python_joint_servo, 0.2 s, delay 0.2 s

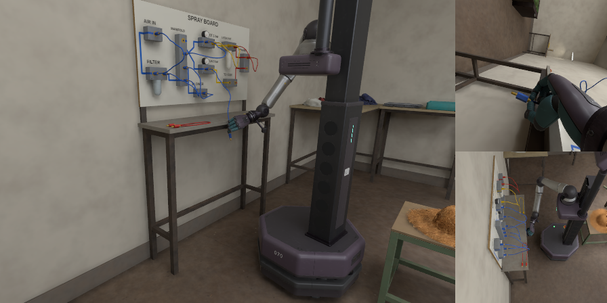R joints 41 109 34 93 65 28 106, 437 195 717, 71 47 -52, -51 86 7, 0, tips 18 36 106, 19 53 108, 6 43 72, -10 40 64, -21 39 58. Torso joints 795. Base. Camera -649 1198 996, 71 -66 -25, -68 -74 2
arm.servo_j([0.722, 1.902, 0.601, 1.632, 1.140, 0.482, 1.856])
arm.gripper.move(0.000)
arm.move_thumb(0.018, 0.036, 0.106)
arm.move_index(0.019, 0.053, 0.108)
arm.move_middle(0.006, 0.043, 0.072)
arm.move_ring(-0.010, 0.040, 0.064)
arm.move_little(-0.021, 0.039, 0.058)
torso.move(0.795)
base.move(0.000, 0.000, 0.000)

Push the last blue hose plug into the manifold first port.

arm.servo_j([0.779, 1.897, 0.601, 1.706, 1.155, 0.444, 1.794])
arm.move_thumb(0.018, 0.039, 0.104)
arm.move_index(0.020, 0.049, 0.106)
arm.move_middle(0.006, 0.043, 0.069)
arm.move_ring(-0.010, 0.041, 0.062)
arm.move_little(-0.021, 0.040, 0.056)
